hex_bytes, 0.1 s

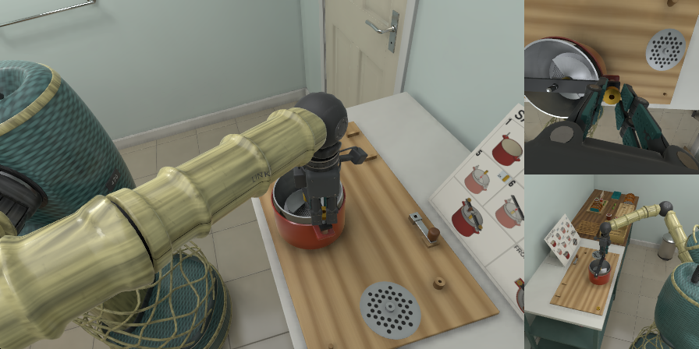R 38 552 412, 0 100 1, 0 1 -100, 25. Camera 747, -11 72 69, 99 16 0

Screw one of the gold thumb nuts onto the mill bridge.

7FD8008108008007FFFFF
